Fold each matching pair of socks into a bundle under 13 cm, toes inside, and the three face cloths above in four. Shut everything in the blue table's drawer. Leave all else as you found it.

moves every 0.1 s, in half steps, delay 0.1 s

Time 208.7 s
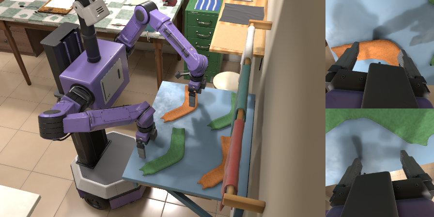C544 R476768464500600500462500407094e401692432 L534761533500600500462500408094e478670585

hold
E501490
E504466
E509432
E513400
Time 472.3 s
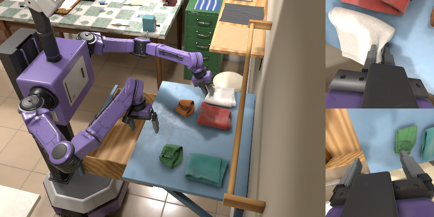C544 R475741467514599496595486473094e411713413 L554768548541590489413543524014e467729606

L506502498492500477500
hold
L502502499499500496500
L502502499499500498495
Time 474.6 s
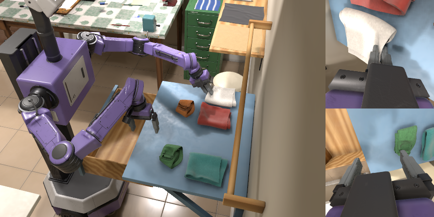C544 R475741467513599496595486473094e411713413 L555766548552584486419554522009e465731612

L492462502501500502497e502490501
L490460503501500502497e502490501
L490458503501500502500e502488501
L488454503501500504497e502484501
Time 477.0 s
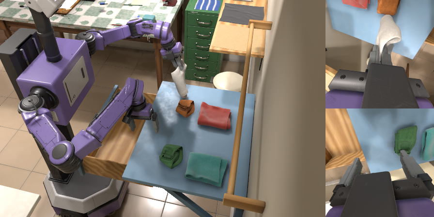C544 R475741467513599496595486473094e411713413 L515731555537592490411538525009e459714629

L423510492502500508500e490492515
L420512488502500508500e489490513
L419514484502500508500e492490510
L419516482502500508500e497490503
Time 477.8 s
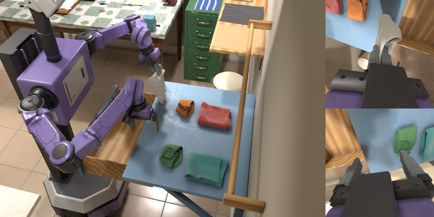C544 R475741467513599496595486473094e411713413 L487735551531595492409532526009e456711633

L440514483
L446512485500500506500e505498495
L458508489e504498493
L473506493e504498491
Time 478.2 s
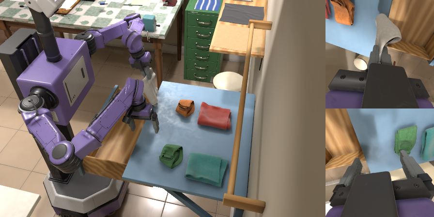C544 R475741467513599496595486473094e411713413 L476737548528596492408529526009e457709632

L487502497501500502500e503500495
Le501502498
L500500500501500502500
hold
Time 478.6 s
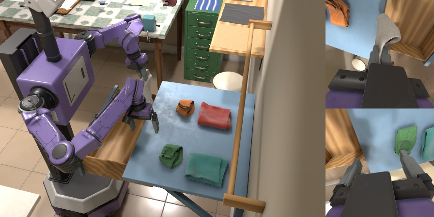C544 R475741467513599496595486473094e411713413 L472738547527596492407528526009e458709632

hold
hold
hold
hold
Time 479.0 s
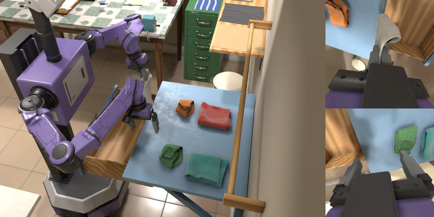C544 R475741467513599496595486473094e411713413 L473738547527596493407528526009e458709632

hold
hold
hold
hold
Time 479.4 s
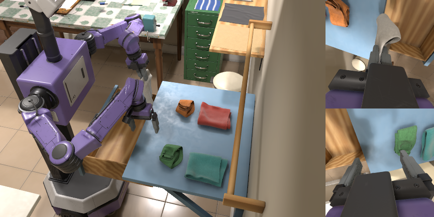C544 R475741467513599496595486473094e411713413 L473738547527596492407528526009e458709632

hold
hold
hold
hold
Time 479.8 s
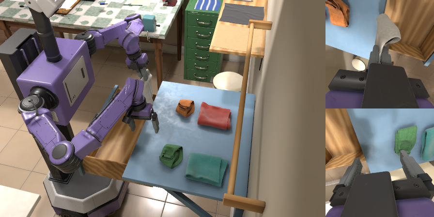C544 R475741467513599496595486473094e411713413 L473738547527596493407528526009e458709632

hold
hold
hold
hold
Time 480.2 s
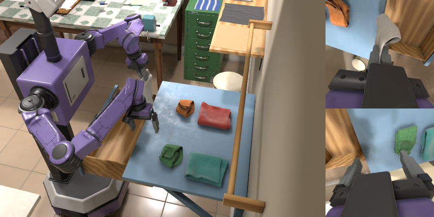C544 R475741467513599496595486473094e411713413 L473738547527596493407528526009e458709632

hold
L498516501
L496536501502500501500
L494554502504498501500
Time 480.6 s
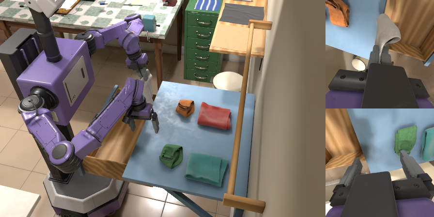C544 R475741467513599496595486473094e411713413 L473739547527596492407528526009e458709632

L494562502504498501500
L496566501504498501500
L496568501504500501500e499538498
L496566501504500501500e499540498
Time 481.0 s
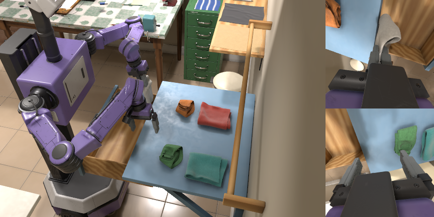C544 R475741467513599496595486473094e411713413 L472749547526596495407527525009e458713632

L496564501504500501500e499536496
L500558500504498501500e500528494
L502554499504498501500e500526494
L506550498504498501500e501528489
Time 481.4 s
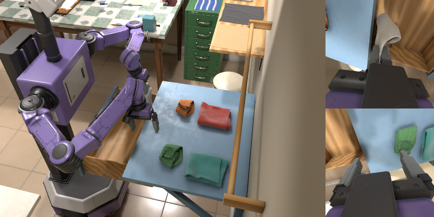C544 R475741467513599496595486473094e411713413 L472761547526597498407526526009e457720631

L506546498504500501500
L506542498504500501500
L504536499
L498532501502498501500
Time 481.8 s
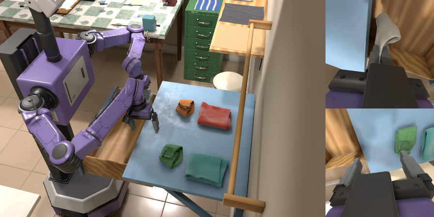C544 R475741467513599496595486473094e411713413 L473770547526597501407524526009e458724630

L492526502503498503500
L481522505503500505500
L473520507503500505500
L467518509503500505500
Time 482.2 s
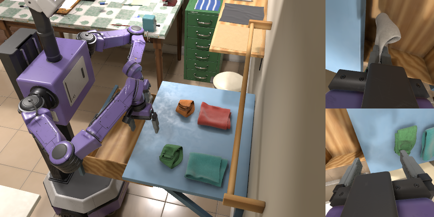C544 R475741467513599496595486473094e411713413 L472775547524597503406522526009e458726629

L465520509503500505500
L465522509504500507500e496512501
L465524509504500507500
L465528509504500507500
